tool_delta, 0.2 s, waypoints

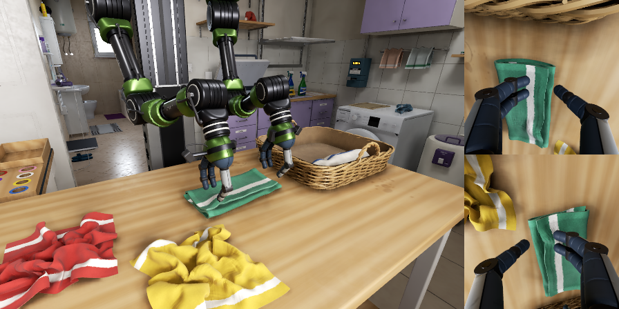R -43 306 540, -10 98 16, -53 -19 82, 37, tips 0 -28 145, 12 27 147, -12 27 147. L 129 306 674, -10 98 16, 54 19 -82, 38, tips 0 28 146, 12 -27 147, -12 -27 146. Base. Camera 1263, 0 36 93, 100 0 0

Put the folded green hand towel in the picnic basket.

R501497521500500500504t500498500i500502500m500502500 L499504520500500500504t500502500i500498500m500498500 B500500500
